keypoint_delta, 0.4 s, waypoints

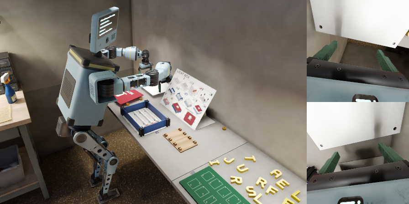R 110 918 1744, 3 100 -5, 84 0 54, 108. L -72 918 2031, -3 100 4, -85 0 -53, 108. Base. Camera 1842, 0 51 86, 100 -1 0

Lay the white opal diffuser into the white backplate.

R498528502 L500528498503500499502499500 B500500500
